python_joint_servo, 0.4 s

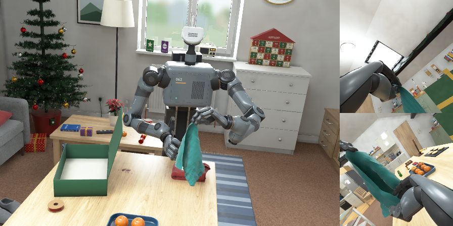R joints -4 23 -31 116 -23 -28 122, 585 -67 195, 53 80 -26, 83 -55 0, 28, tips 17 25 123, 26 69 125, 6 69 124, -15 70 121. L joints 49 36 -43 76 -16 44 80, 647 -47 381, 15 -90 -40, -7 39 -92, 0, tips 14 -46 120, 24 -52 124, 6 -56 124, -13 -49 121. Torso joints 664. Base. Camera 2046 -319 917, -94 11 -34, 9 99 7
right.servo_j([-0.068, 0.408, -0.549, 2.029, -0.407, -0.484, 2.127])
right.gripper.move(0.028)
right.move_thumb(0.017, 0.025, 0.123)
right.move_index(0.026, 0.069, 0.125)
right.move_middle(0.006, 0.069, 0.124)
right.move_ring(-0.015, 0.070, 0.121)
left.servo_j([0.858, 0.628, -0.759, 1.323, -0.285, 0.772, 1.401])
left.gripper.move(0.000)
left.move_thumb(0.014, -0.046, 0.120)
left.move_index(0.024, -0.052, 0.124)
left.move_middle(0.006, -0.056, 0.124)
left.move_ring(-0.013, -0.049, 0.121)
torso.move(0.664)
base.move(0.000, 0.000, 0.000)

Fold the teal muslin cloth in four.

right.servo_j([-0.050, 0.377, -0.559, 1.995, -0.427, -0.483, 2.128])
right.move_index(0.025, 0.069, 0.125)
right.move_ring(-0.015, 0.069, 0.121)
left.servo_j([0.851, 0.618, -0.745, 1.319, -0.306, 0.777, 1.412])
left.move_thumb(0.020, -0.066, 0.110)
left.move_index(0.023, -0.038, 0.117)
left.move_middle(0.006, -0.046, 0.120)
left.move_ring(-0.013, -0.050, 0.121)
